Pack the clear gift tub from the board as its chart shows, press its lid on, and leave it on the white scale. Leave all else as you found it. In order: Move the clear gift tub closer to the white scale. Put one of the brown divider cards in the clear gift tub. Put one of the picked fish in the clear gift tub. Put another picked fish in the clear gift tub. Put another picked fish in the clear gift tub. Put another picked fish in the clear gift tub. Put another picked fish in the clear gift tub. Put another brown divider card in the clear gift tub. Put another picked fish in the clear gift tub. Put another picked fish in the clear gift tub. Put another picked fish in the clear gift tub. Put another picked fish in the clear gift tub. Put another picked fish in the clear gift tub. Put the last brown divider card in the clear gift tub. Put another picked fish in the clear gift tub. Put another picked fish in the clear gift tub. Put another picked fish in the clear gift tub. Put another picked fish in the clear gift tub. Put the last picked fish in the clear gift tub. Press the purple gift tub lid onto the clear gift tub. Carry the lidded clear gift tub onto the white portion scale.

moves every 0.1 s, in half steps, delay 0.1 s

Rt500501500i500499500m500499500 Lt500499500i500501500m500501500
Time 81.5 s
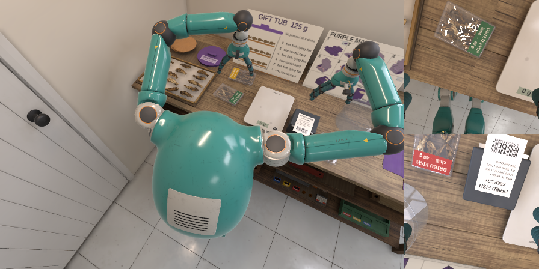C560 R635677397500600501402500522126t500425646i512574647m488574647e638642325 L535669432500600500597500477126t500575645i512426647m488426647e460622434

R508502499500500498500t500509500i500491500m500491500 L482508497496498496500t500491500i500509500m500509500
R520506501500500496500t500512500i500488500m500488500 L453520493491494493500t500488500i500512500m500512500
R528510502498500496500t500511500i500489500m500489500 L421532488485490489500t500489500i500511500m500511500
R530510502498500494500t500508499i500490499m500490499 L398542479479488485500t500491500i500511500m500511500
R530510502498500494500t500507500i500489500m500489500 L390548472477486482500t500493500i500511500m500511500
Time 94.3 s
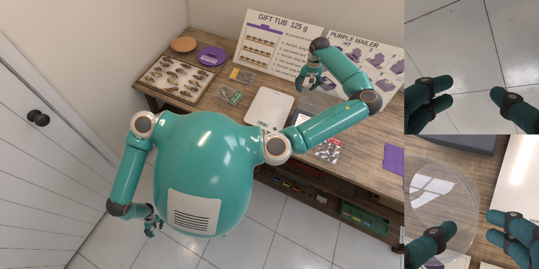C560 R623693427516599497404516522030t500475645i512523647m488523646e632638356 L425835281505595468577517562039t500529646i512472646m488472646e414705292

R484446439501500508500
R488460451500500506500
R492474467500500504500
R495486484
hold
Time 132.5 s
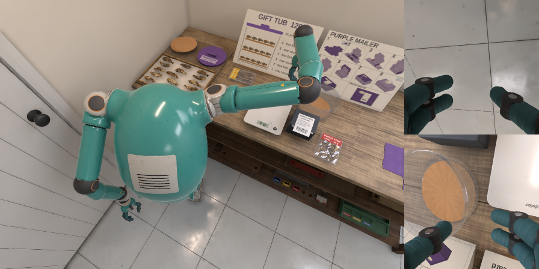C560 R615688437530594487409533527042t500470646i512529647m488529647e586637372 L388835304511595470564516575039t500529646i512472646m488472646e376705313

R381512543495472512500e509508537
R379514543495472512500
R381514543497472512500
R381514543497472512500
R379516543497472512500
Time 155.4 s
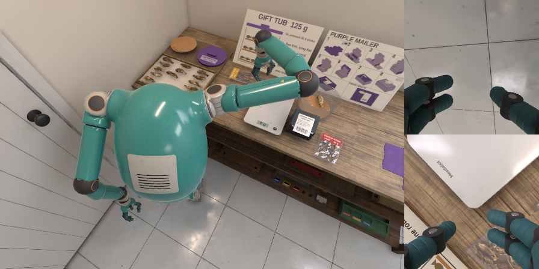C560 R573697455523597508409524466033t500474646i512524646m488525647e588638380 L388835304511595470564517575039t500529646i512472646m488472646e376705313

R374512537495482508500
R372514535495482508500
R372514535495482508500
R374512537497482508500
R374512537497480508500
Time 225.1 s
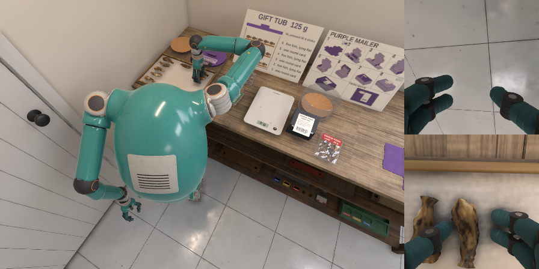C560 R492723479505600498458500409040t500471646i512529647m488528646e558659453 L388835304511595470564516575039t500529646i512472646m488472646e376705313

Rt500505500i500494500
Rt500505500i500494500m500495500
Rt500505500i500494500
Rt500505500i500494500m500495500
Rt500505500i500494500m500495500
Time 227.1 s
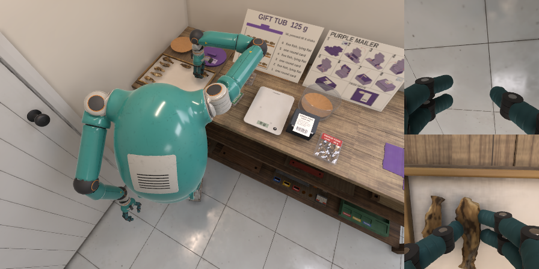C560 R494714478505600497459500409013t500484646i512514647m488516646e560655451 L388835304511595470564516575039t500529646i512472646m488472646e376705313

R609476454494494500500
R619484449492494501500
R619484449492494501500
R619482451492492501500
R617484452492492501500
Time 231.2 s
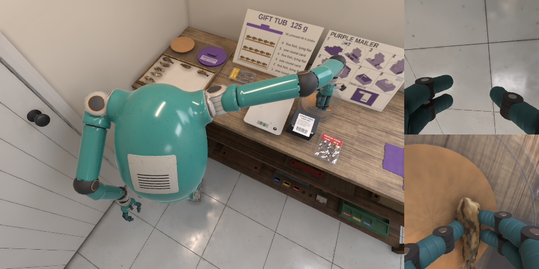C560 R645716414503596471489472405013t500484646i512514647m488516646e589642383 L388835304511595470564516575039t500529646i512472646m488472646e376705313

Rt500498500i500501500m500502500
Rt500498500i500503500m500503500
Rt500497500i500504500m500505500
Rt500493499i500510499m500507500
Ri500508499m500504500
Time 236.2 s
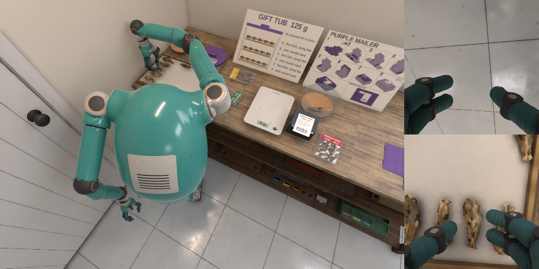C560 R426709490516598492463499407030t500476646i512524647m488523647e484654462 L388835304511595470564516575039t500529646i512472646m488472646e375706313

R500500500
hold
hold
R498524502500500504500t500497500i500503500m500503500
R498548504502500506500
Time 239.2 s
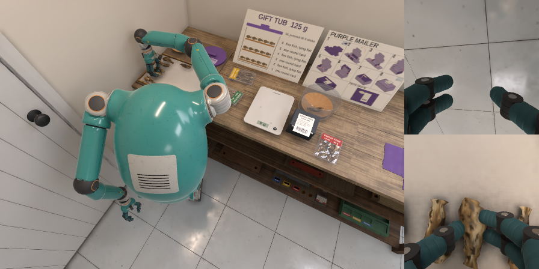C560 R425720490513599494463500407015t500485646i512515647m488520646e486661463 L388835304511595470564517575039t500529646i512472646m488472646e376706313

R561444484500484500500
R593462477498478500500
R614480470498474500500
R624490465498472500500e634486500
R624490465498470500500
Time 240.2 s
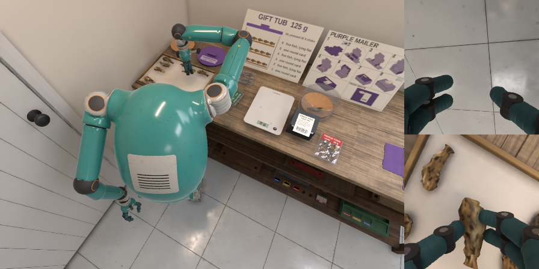C560 R481705476514599500509499400015t500485646i512515647m488520647e542651460 L388835304511595470564516575039t500529646i512472646m488472646e376706313

R622490465498472498500
R622490465496472498500e602488413
R624490467496470498500e595482399
R622488467498470498500e586480388
R624490465498470496500
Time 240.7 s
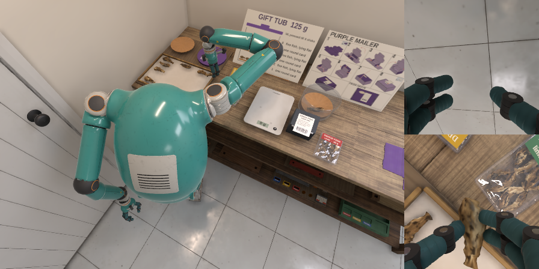C560 R514702467515599503536498407015t500485646i512515647m488520647e572648438 L388835304511595470564516575039t500529646i512472646m488472646e376705313

R624490467498470496500
R624490467498470498500
R622488467498472498500
R622488467498472496500
R622490467500470496500
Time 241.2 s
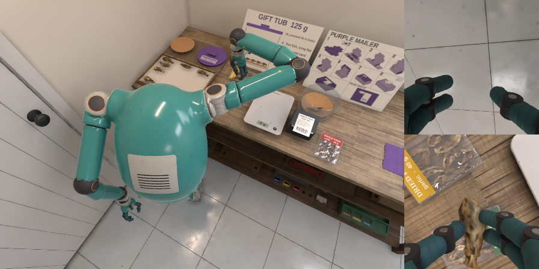C560 R545700459515599506557496418015t500485646i512515647m488520647e588643403 L388835304511595470564516575039t500529646i512472646m488472646e376705313

R624490467500470496500e496482384
R624488465498470496500e491490400
R624488467498470496500
R622490467498470496500
R624490467498470496500
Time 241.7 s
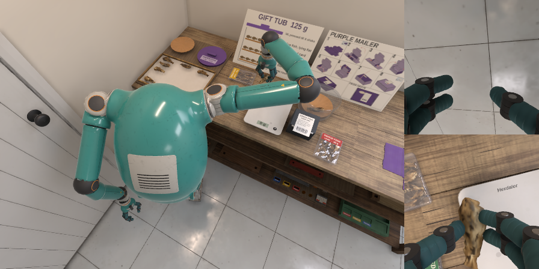C560 R582697450516598509579492439015t500485646i512515647m488520647e587638374 L388835304511595470564517575039t500529646i512472646m488472646e376705313

R624490467500470494500e489502455
R622490467500470494500e494508466
R622492467498470494500e497508480
R624494465498470494500e499506492
R622498467498470494500e502508502
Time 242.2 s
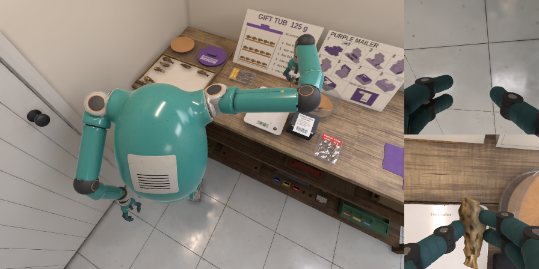C560 R615694441517598512592488462015t500485646i512515647m488520647e584638363 L388835304511595470564516575039t500529646i512472646m488472646e376706313

R622500467498470494500e507510514
R620502469498470494500e510510523
R612502472500472494500e512510531
R587502478500478494500e512510531
R559500486500484494500
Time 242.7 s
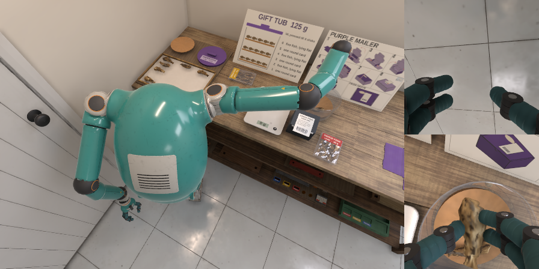C560 R647694433517597515598484487015t500485646i512515647m488520647e587641368 L388835304511595470564517575039t500529646i512472646m488472646e376705313

R530500494
hold
hold
hold
R500528504
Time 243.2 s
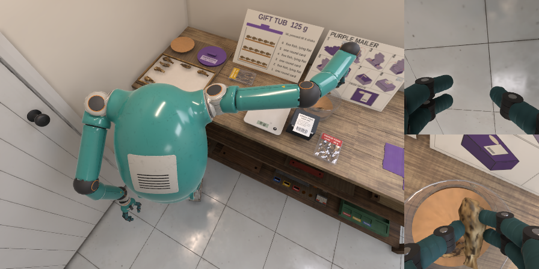C560 R653694432519597516598482493015t500485646i512515647m488520647e588642371 L388835304511595470564516575039t500529646i512472646m488472646e376706313

R502554506
R503568508
R502566506
R502556504
R502542502
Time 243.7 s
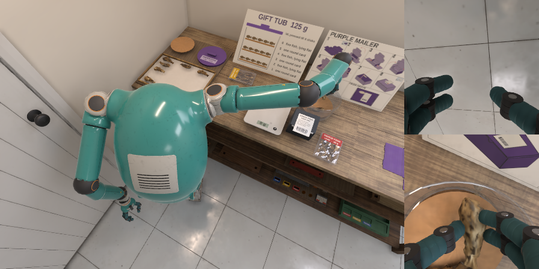C560 R653709433519597516598482493015t500485646i512515647m488520647e588643373 L388835304511595470564517575039t500529646i512472646m488472646e376706313

R502534502
R500528502e504510506
R500516500
R500504500
Ri500491497m500494499
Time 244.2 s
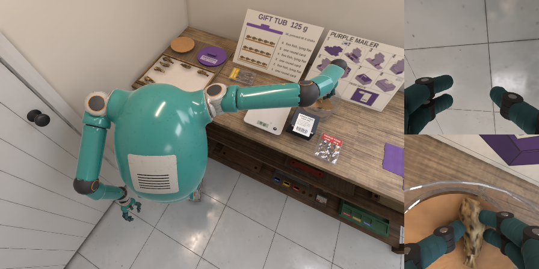C560 R653716434519597516598482493015t500485646i512515647m488520647e589645374 L388835304511595470564516575039t500529646i512472646m488472646e376706313

hold
Rt500507497i500493497m500496499
Rt500502499i500498499m500498499
Rt500499500i500501500m500501500
Rt500498500i500502500m500502500
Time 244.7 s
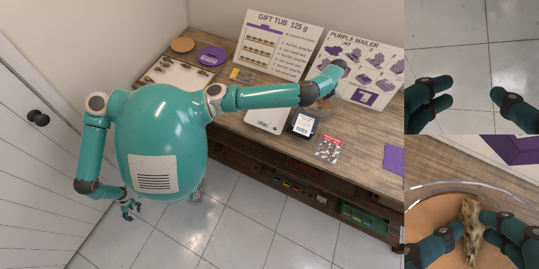C560 R653716434519597516598482492016t500484646i512516647m488520647e589645374 L388835304511595470564516575039t500529646i512472646m488472646e376705313

Rt500497500i500503500m500503500
Rt500496500i500504500m500504500
Rt500490500i500508500m500506500
Rt500489500i500506500m500504500
Rt500490500m500500499
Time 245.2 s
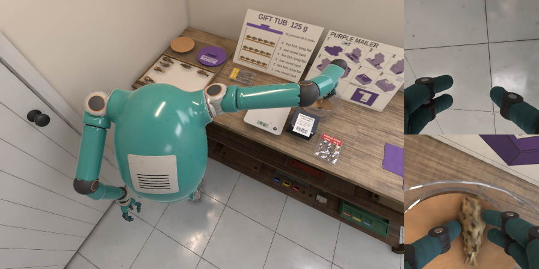C560 R653716434519597516598482492028t500478646i512522647m488526647e589645374 L388835304511595470564516575039t500529646i512472646m488472646e376706313

Rt500493500m500498500
R500498500m500498500
R500480500t500497500
R500456500t500499500
R498432498t500503500
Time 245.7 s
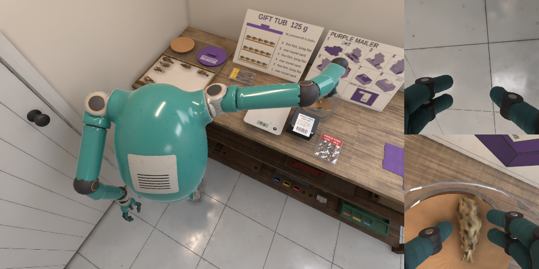C560 R653713434519597516598482493037t500470645i512524647m488525647e589645374 L388835304511595470564517575039t500529646i512472646m488472646e376706313

R492418497t500504500
R466422504500508502500t500504500e492490476
R435440515500516506500
R406466529503522508500
R386486536503526508500
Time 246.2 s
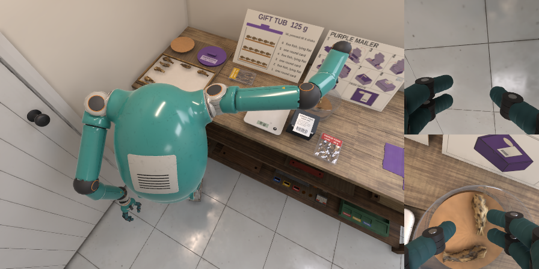C560 R646695434518597516598484487033t500474645i512524647m488524647e587641369 L388835304511595470564517575039t500529646i512472646m488472646e376705313

R378496539503528508500e493494482
R378500539501528510500e497498492
R379502541503528510500e500496504
R381504541503528510500e503496512
R379508541501528510500e506498522
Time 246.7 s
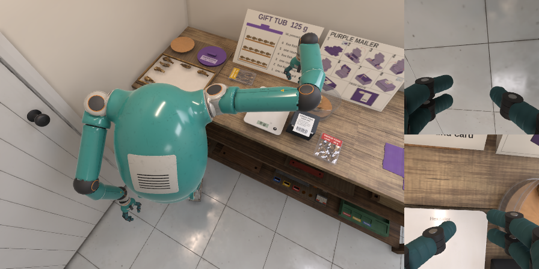C560 R611694445515598513591492460032t500475645i512524647m488524647e585639365 L388835304511595470564517575039t500529646i512472646m488472646e376705313

R379510541501528510500e508500533
R380512539501530510500e511502541
R380510539503530510500e512504549
R379510541503528508500
R380510539501528508500
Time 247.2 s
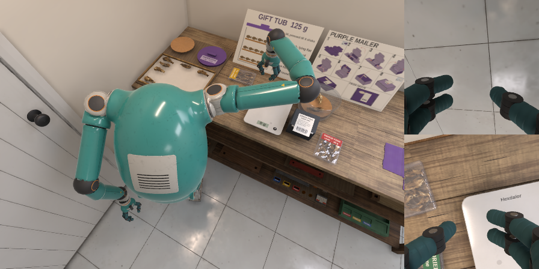C560 R578696455511599512578499437032t500475645i512524647m488524647e587639374 L388835304511595470564517575039t500529646i512472646m488472646e376705313

R380510539499530508500
R380510539501530508500
R381510541501530508500
R381510541501530508500
R380512539501528508500e476520616
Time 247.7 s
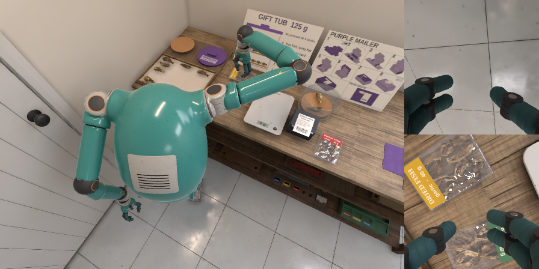C560 R545699466507599509558504419032t500475645i512524647m488524647e588642399 L388835304511595470564517575039t500529646i512472646m488472646e375706313

R380510539501528508500e462518619
R382510538498530506500e452516618
R380512539498530506500e438514617
R381510541498530506500
R380510539500530506500
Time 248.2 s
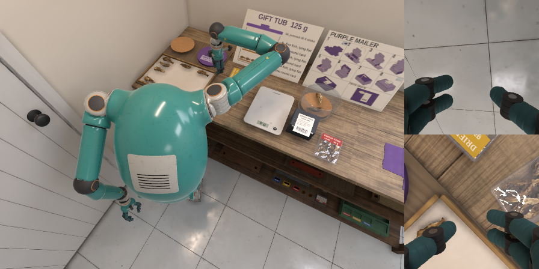C560 R516702475503600507537505407032t500475645i512524647m488524647e577647431 L388835304511595470564517575039t500529646i512472646m488472646e375705313

R380510539500530506500
R380510539499528508500
R381510541499528508500e405504569
R380512539498528506500
R380510539498530506500
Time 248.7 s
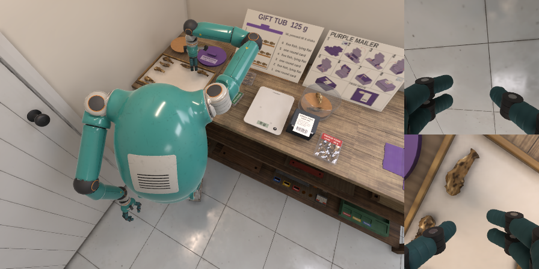C560 R480705486499600505507505400032t500475645i512524647m488524647e552651455 L388835304511595470564516575039t500529646i512472646m488472646e375706313

R380510539500530506500
R382510538500528506500
R382510538498528506500
R384510538498528504500
R392510536498526504500
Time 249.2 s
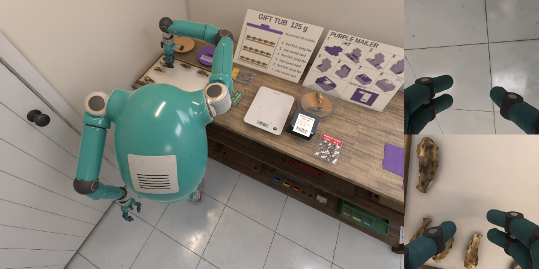C560 R447707496495600503479501402032t500475645i512524647m488524647e522653466 L388835304511595470564517575039t500529646i512472646m488472646e375706313

R416506528498520504500
R443504520500514504500
R473502510
R492500505
hold
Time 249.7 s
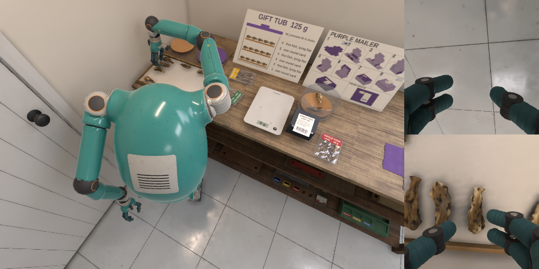C560 R430709501493600502466499406032t500475645i512524647m488524647e500655466 L388835304511595470564517575039t500529646i512472646m488472646e375706313

hold
R488516499500498502500t500496501i500504500m500504500
R478534500500494502500
R478542500t500496500
R484538499502496500500
R492534499
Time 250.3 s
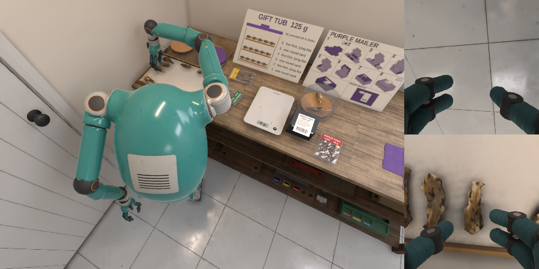C560 R427714501492600502469499405039t500471646i512528647m488528647e497658466 L388835304511595470564517575039t500529646i512472646m488472646e376706313

R498528498
R500526500
R500524500
R500514500
hold
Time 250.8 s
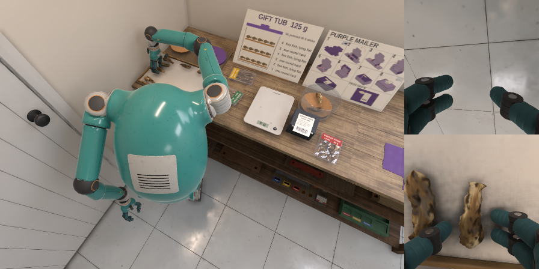C560 R426722501492600503470500405041t500470645i512528647m488528647e497663466 L388835304511595470564516575039t500529646i512472646m488472646e376706313

Ri500501500
hold
Rt500504500i500496500m500495500
Rt500505500m500494500
R500502502t500505500
Rt500505500i500495500m500494500
Rt500505500i500495500m500494500
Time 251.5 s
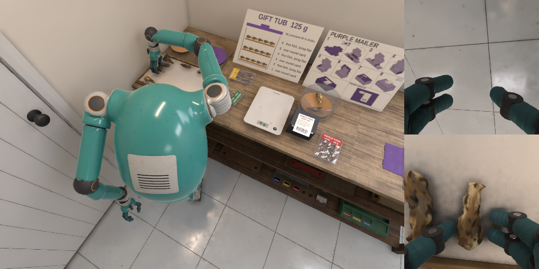C560 R425722501492600502470500405033t500474645i512527647m488524647e496663466 L388835304511595470564516575039t500529646i512472646m488472646e376706313

R502502502t500505500i500495500m500494500
Rt500505500i500495500m500494500
Rt500505500i500495500m500494500
R500496502t500505500i500495500m500494500
R502474502t500499500i500494500m500499500
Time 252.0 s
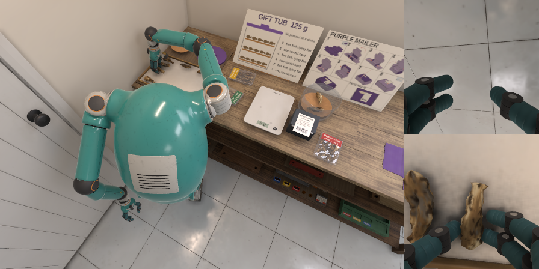C560 R425722501492600502470500405022t500480645i512524647m488517647e497663466 L388835304511595470564516575039t500529646i512472646m488472646e376706313

R506448500t500499500i500494500
R535438489500504500500i500495500
R569446477500506500500i500494500
R600462469500508500500i500494499
R618480462500510498500t500504499i500498499m500496499
